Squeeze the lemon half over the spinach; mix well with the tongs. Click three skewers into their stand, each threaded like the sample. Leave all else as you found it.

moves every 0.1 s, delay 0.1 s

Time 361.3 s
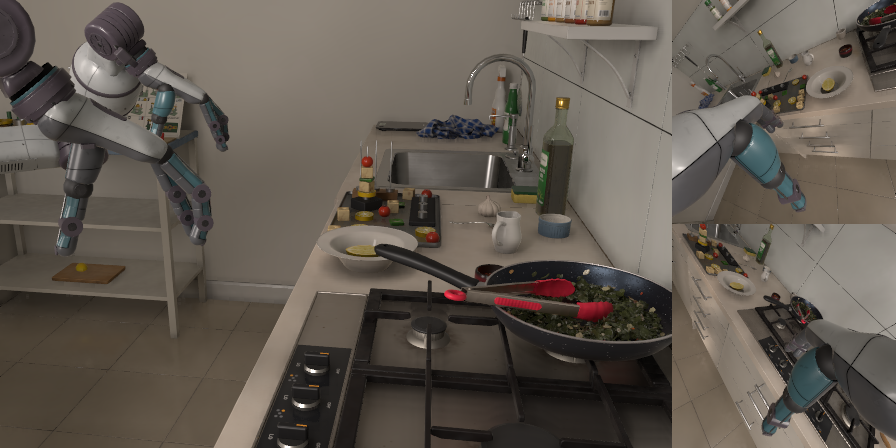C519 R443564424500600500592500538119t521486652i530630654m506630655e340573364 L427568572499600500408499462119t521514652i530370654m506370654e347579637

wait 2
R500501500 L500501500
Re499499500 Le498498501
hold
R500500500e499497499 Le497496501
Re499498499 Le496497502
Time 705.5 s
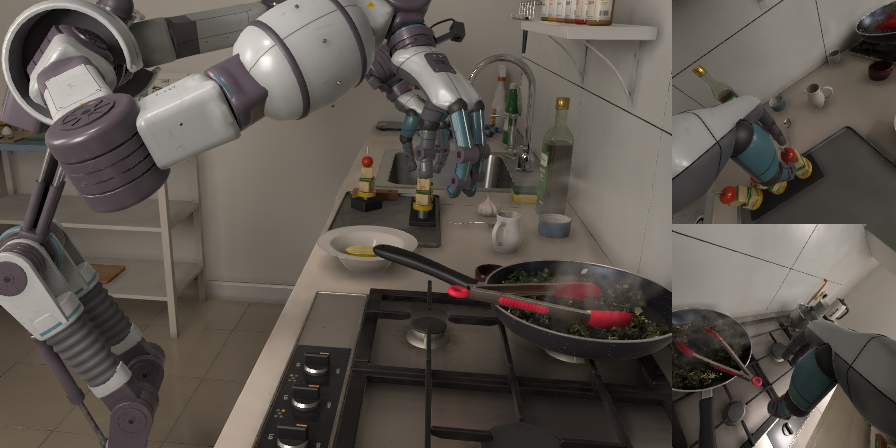C519 R539556461496600498539500408076t521510653i530606655m505606655e432543443 L555584615498600493403500525021t522471653i522414655m509446591e466504718

L497467515t500501500i500498499e487485514
L494469525499500501500t500504500i500495499e482487521
L493471532498500501500e478490526
L492474541497500501500e472494533
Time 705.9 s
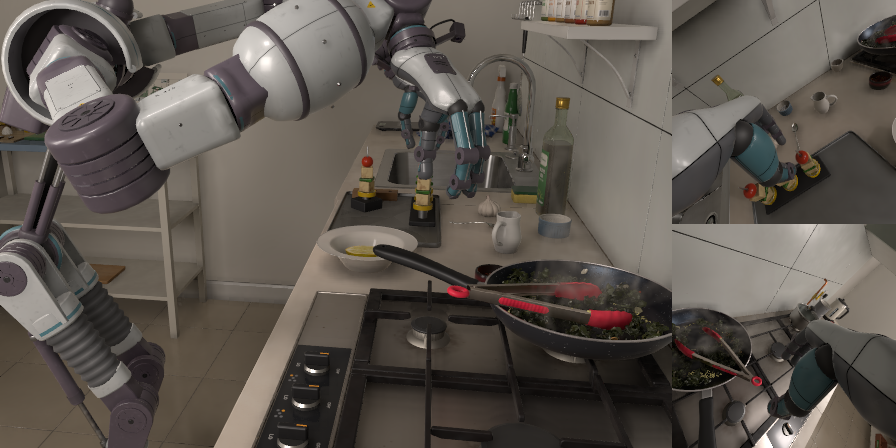C519 R538556461496600498539500408076t521510653i530606655m505606655e432544443 L554571622498600492403500525025t522473653i522411654m509445593e459498727

L490478546497501501500e469497535
L490479550497500501500
L490481550497500501500
L490483548498500501500e468503530
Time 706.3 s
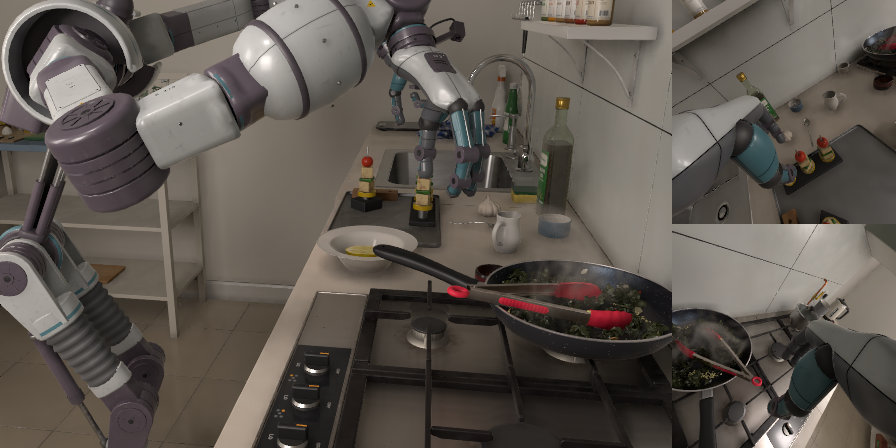C519 R538556461497600498539500408076t521510653i530606655m505606655e432544443 L549562642497599487403501525027t521474653i522409654m509445593e445499741

L491483544498500501500e471502525
L492485537498500502500e475501520
L493489530498500502500
L496491521
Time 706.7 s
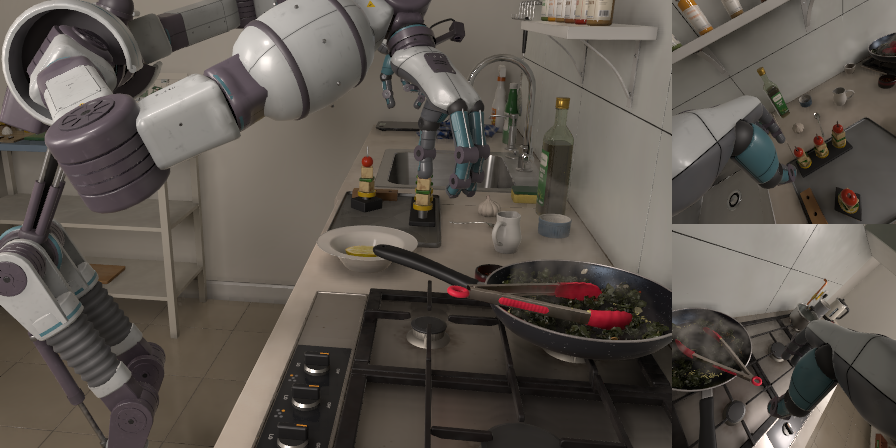C519 R538556461496600498539500408076t521510653i530606655m505606655e432544443 L545555659496599484403500525027t521474653i522409654m509445593e434500751

L498496513
L500498506
hold
hold
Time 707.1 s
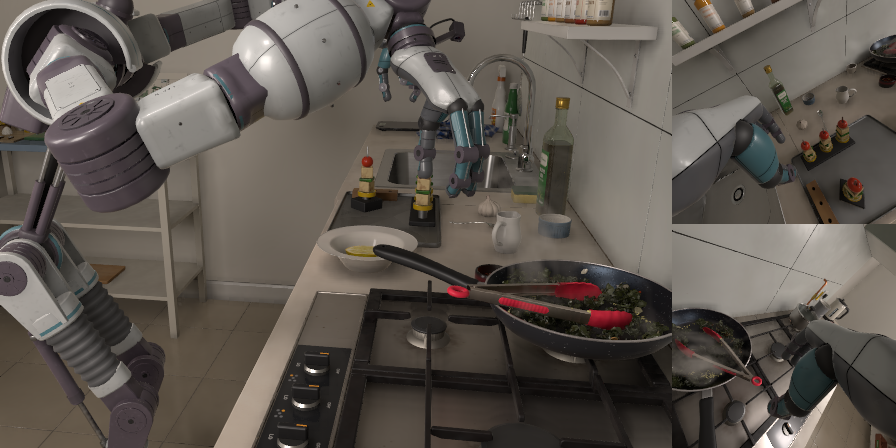C519 R538556461496600498539500408076t521510653i530606655m505606655e432544443 L545553664496598483403500525027t521474653i522409654m509445593e432500752

hold
hold
hold
hold
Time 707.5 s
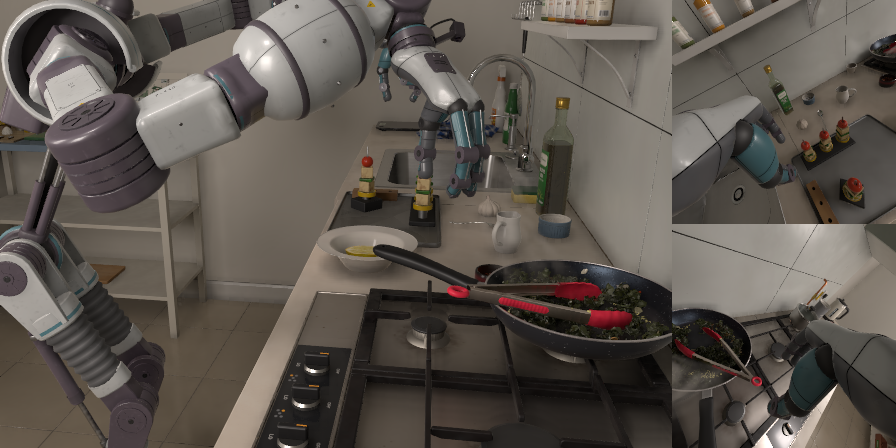C519 R538556461496600498539500408076t521510653i530606655m505606655e432544443 L545553664495599483403500525027t521474653i522409654m509445593e432500752

hold
hold
hold
hold
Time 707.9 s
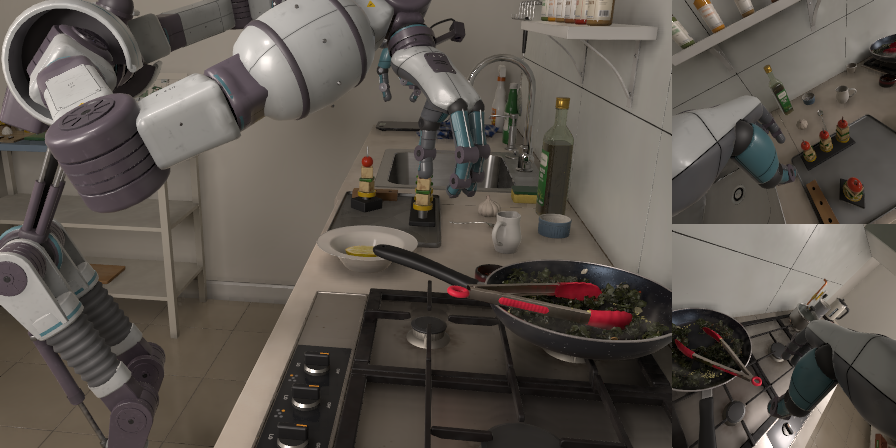C519 R538556461496600498539500408076t521510653i530606655m505606655e432544443 L545553664495599483403500525027t521474653i522409654m509445593e432500752

hold
hold
hold
hold
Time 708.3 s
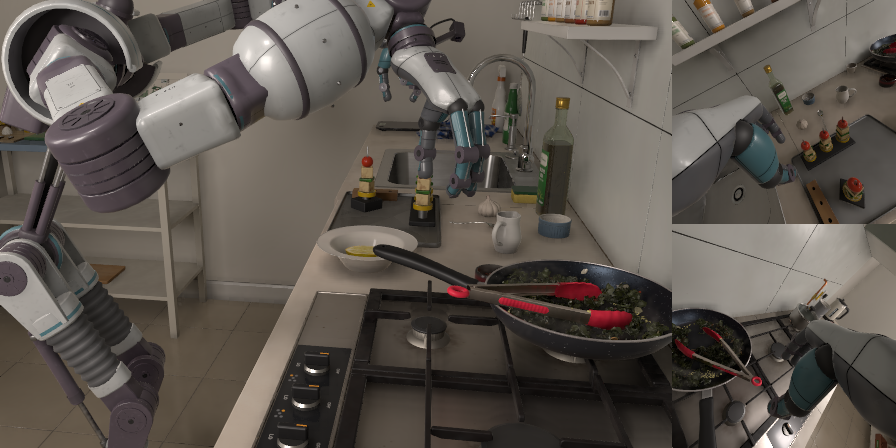C519 R538556461496600498539500408076t521510653i530606655m505606655e432544443 L545553664495599483403500525027t521474653i522409654m509445593e432500752

hold
hold
hold
hold
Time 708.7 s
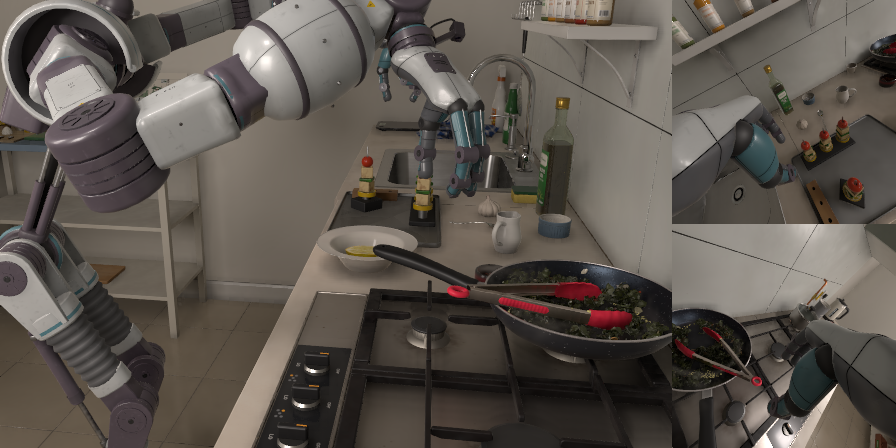C519 R538556461496600498539500408076t521510653i530606655m505606655e432544443 L545553664495599483403500525027t521474653i522409654m509445593e432500752

done
